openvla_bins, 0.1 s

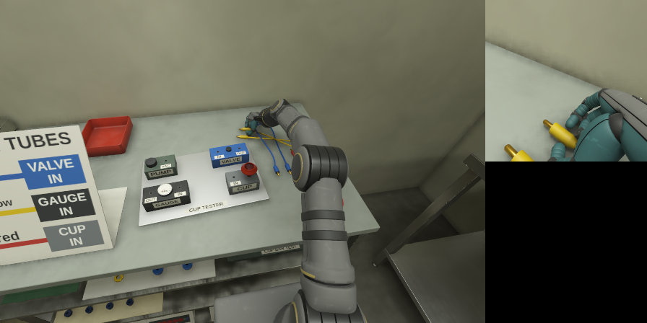R 13 -118 889, -47 61 63, -10 -75 65, 13, tips 14 22 90, 14 58 91, 6 37 62. Base. Head -10 46. Camera 558, 0 -69 -72

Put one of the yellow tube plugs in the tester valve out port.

128 128 128 128 128 128 43 128 128 128 128 128 128 128 128 128 128 128 128 128 128
